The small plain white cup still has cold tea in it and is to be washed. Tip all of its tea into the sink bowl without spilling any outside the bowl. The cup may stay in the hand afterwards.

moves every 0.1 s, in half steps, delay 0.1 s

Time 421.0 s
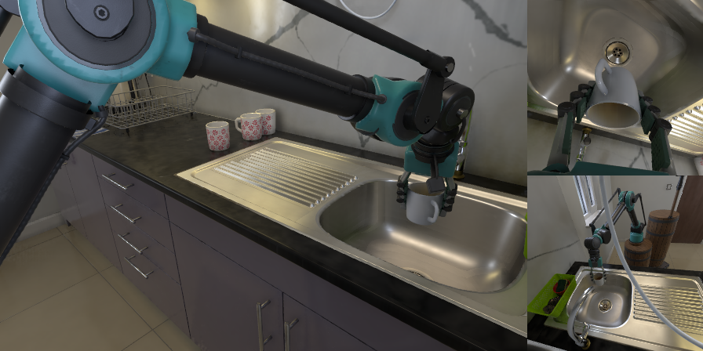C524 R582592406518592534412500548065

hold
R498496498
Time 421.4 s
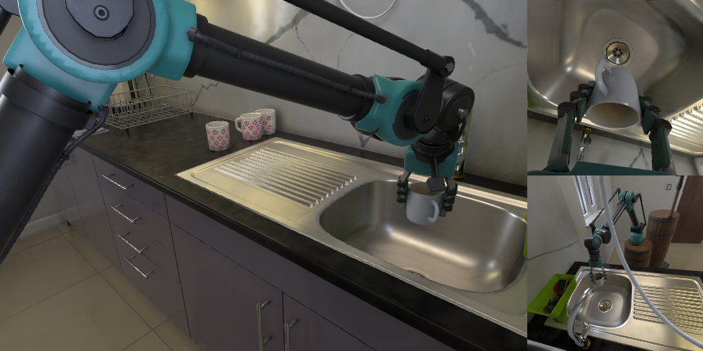C524 R582592406518592534412500548065

R500492494488494501500
R500492494480490501500
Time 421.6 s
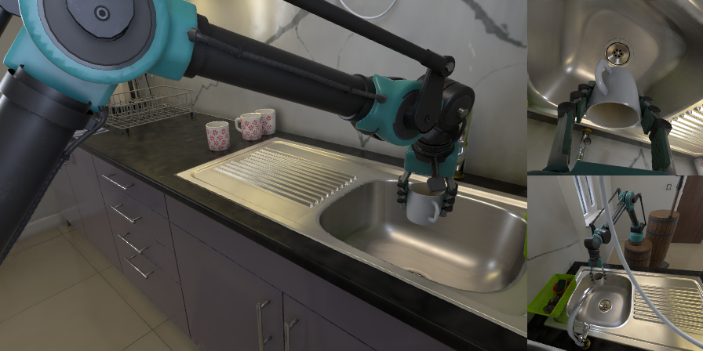C524 R582592405518593532412500547065

R501492492472486502500
R503492490468484502500
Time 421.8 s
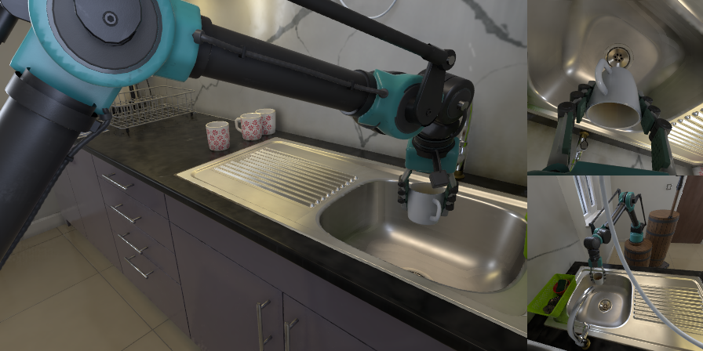C524 R582592405516595526410503544065

R503494490468484502500
R503498492468484500500
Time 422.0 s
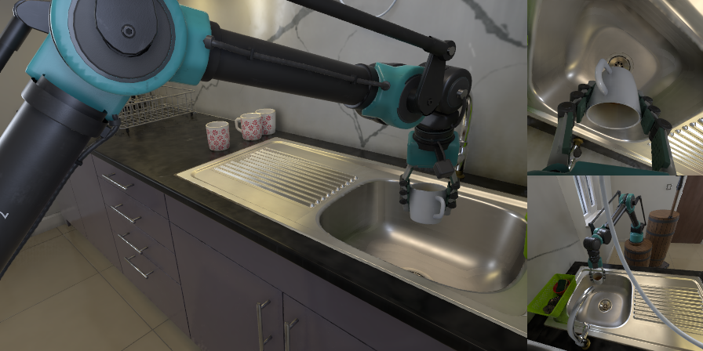C524 R583592404514598515407507537065

R503500492466486500500
R504498494466484498500
